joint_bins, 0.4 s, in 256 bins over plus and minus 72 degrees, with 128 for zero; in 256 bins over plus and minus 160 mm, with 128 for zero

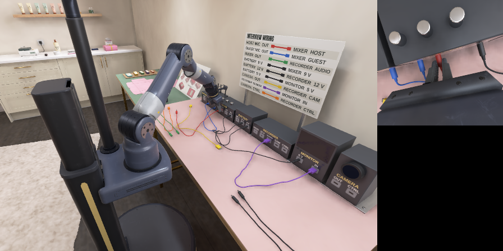R joints -28 57 63 -16 40 39, 650 271 876, 40 1 -92, 1 -100 -1, 12. Torso joints 495. Base. Camera -42 -670 1429, 38 77 -51, 89 -45 -1

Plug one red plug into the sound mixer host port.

128 128 128 128 128 128 81 128 128 128 128
